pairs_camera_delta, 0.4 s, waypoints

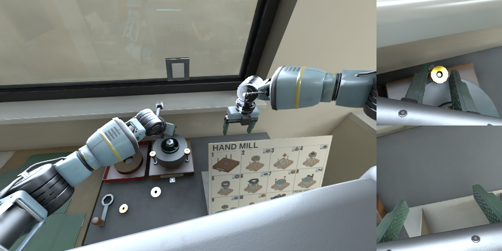R 215 24 647, 1 71 70, 100 -8 6, 98. L -91 24 706, 22 16 96, 94 24 -25, 32. Base. Head -12 45. Camera 1437, 0 -71 -71

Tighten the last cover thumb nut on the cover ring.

R: position x=+0 y=+0 z=+0 rotation rx=+0.1 ry=+0.0 rz=+0.0 | L: position x=+1 y=+0 z=+1 rotation rx=-0.3 ry=-9.5 rz=-9.4 | base forward=+0 left=+0 turn_left=+0.0 | head pan=+0.1 tilt=+0.0
